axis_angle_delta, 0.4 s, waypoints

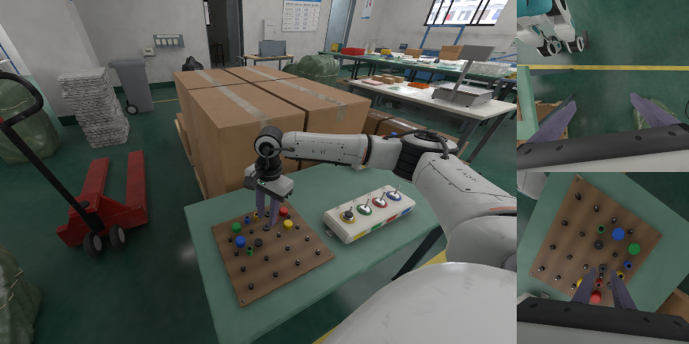R 465 -310 52, 0 0 -100, 97 25 0, 35. L 417 342 281, 0 0 -100, 0 100 0, 128. Base. Camera 142 -50 528, 66 -46 -59, -58 -82 0

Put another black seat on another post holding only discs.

right position: 0.0 -0.1 -3.7; rotation: 0.65 -0.05 0.76 0.1
left position: 0.0 0.0 0.0
base: 0.0 0.0 0.0
